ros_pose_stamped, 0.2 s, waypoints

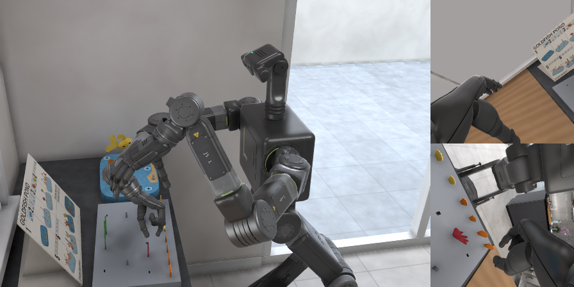R 417 131 149, 3 52 -86, -98 -15 -12, 9, tips 15 30 124, 15 64 125, 7 43 74, -10 40 66, -21 39 59. L 455 381 482, 0 0 -100, -100 0 0, 96, tips 15 12 123, 21 -106 124, 4 -106 125, -13 -107 122, -28 -104 102. Base. Camera 500 1346 1089, -20 -87 -46, -98 20 3
right_pose: {position: {x: 0.4174, y: 0.1314, z: 0.1491}, orientation: {x: -0.740, y: 0.618, z: 0.161, w: 0.214}}
right_gripper: {position: 0.0090}
right_thumb: {thumb_x: 0.0155, thumb_y: 0.0296, thumb_z: 0.1244}
right_index: {index_x: 0.0154, index_y: 0.0640, index_z: 0.1253}
right_middle: {middle_x: 0.0066, middle_y: 0.0433, middle_z: 0.0738}
right_ring: {ring_x: -0.0101, ring_y: 0.0404, ring_z: 0.0659}
right_little: {little_x: -0.0211, little_y: 0.0393, little_z: 0.0595}
left_pose: {position: {x: 0.4551, y: 0.3809, z: 0.4815}, orientation: {x: 0.707, y: -0.707, z: 0.000, w: 0.002}}
left_gripper: {position: 0.0960}
left_thumb: {thumb_x: 0.0151, thumb_y: 0.0120, thumb_z: 0.1231}
left_index: {index_x: 0.0211, index_y: -0.1056, index_z: 0.1242}
left_middle: {middle_x: 0.0040, middle_y: -0.1062, middle_z: 0.1253}
left_ring: {ring_x: -0.0125, ring_y: -0.1069, ring_z: 0.1215}
left_little: {little_x: -0.0281, little_y: -0.1044, little_z: 0.1022}
base: {forward: 0.0000, left: 0.0000, turn_left: 0.000}

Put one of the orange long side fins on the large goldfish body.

right_pose: {position: {x: 0.3844, y: 0.1690, z: 0.1091}, orientation: {x: -0.678, y: 0.685, z: 0.200, w: 0.176}}
right_gripper: {position: 0.0094}
right_thumb: {thumb_x: 0.0155, thumb_y: 0.0298, thumb_z: 0.1244}
right_index: {index_x: 0.0156, index_y: 0.0642, index_z: 0.1250}
right_middle: {middle_x: 0.0065, middle_y: 0.0438, middle_z: 0.0725}
right_ring: {ring_x: -0.0102, ring_y: 0.0401, ring_z: 0.0654}
right_little: {little_x: -0.0214, little_y: 0.0393, little_z: 0.0588}
left_pose: {position: {x: 0.4553, y: 0.3808, z: 0.4815}, orientation: {x: 0.708, y: -0.706, z: 0.000, w: 0.001}}
base: {forward: -0.0001, left: 0.0000, turn_left: 0.000}
